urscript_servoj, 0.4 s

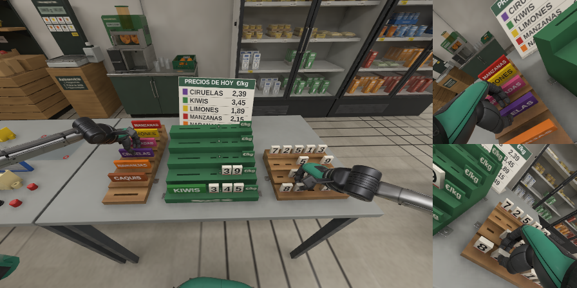R joints 67 78 -89 122 -145 45 -119, 454 -265 65, 6 2 -100, 99 10 6, 7, tips 15 36 124, 24 57 126, 6 58 125, -10 40 61, -21 40 56. L joints 60 78 -69 100 53 -45 44, 538 411 104, 7 1 -100, -99 -14 -7, 22, tips 15 -29 124, 24 -66 125, 6 -65 125, -10 -40 66, -21 -39 60. Torso joints 301. Base. Head 6 38. Camera 116 9 544, 74 8 -67, 11 -99 -1
servoj([1.1744, 1.3683, -1.5542, 2.1347, -2.5324, 0.7804, -2.0703]) # right
rq_move(236) # right
set_thumb([0.015, 0.036, 0.124]) # right
set_index([0.024, 0.057, 0.126]) # right
set_middle([0.006, 0.058, 0.125]) # right
set_ring([-0.010, 0.040, 0.061]) # right
set_little([-0.021, 0.040, 0.056]) # right
servoj([1.0393, 1.3540, -1.2052, 1.7386, 0.9312, -0.7852, 0.7605]) # left
rq_move(197) # left
set_thumb([0.015, -0.029, 0.124]) # left
set_index([0.024, -0.066, 0.125]) # left
set_middle([0.006, -0.065, 0.125]) # left
set_ring([-0.010, -0.040, 0.066]) # left
set_little([-0.021, -0.039, 0.060]) # left
set_torso([0.301])
set_base([0.000, 0.000, 0.0000])
set_head([0.1062, 0.6615])

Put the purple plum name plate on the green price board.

servoj([1.2370, 1.3981, -1.4991, 2.1945, -2.4097, 0.8597, -2.1400]) # right
rq_move(255) # right
set_thumb([0.017, 0.051, 0.119]) # right
set_index([0.022, 0.049, 0.123]) # right
set_middle([0.006, 0.051, 0.122]) # right
set_ring([-0.010, 0.041, 0.057]) # right
set_little([-0.021, 0.040, 0.053]) # right
servoj([1.0392, 1.3537, -1.2053, 1.7377, 0.9317, -0.7847, 0.7598]) # left
rq_move(196) # left
set_base([0.000, 0.000, 0.0001])
